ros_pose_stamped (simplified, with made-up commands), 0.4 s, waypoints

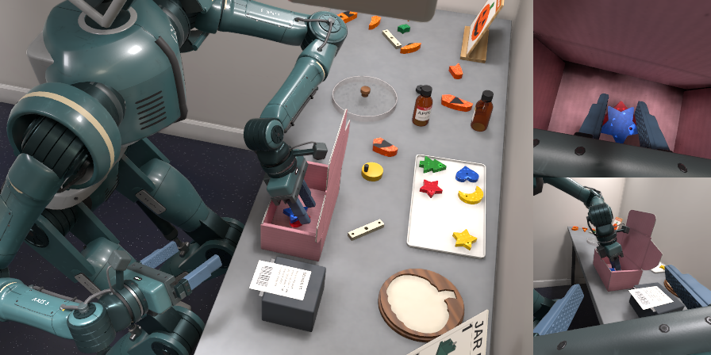R 281 -243 164, 38 92 -7, 84 -32 43, 110. L 399 44 31, 44 4 -90, 9 -100 0, 37. Base. Camera 662 -921 1127, -24 66 -71, 94 35 1
right_pose: {position: {x: 0.2807, y: -0.2428, z: 0.1639}, orientation: {x: -0.504, y: -0.530, z: -0.637, w: 0.244}}
right_gripper: {position: 0.1100}
left_pose: {position: {x: 0.3994, y: 0.0443, z: 0.0310}, orientation: {x: -0.973, y: -0.046, z: -0.228, w: 0.009}}
left_gripper: {position: 0.0371}
base: {forward: 0.0000, left: 0.0000, turn_left: 0.000}

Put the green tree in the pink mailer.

right_pose: {position: {x: 0.2806, y: -0.2429, z: 0.1638}, orientation: {x: -0.504, y: -0.530, z: -0.637, w: 0.244}}
left_pose: {position: {x: 0.3983, y: 0.0444, z: 0.0329}, orientation: {x: -0.973, y: -0.045, z: -0.228, w: 0.009}}
left_gripper: {position: 0.0439}
base: {forward: 0.0000, left: -0.0001, turn_left: 0.000}
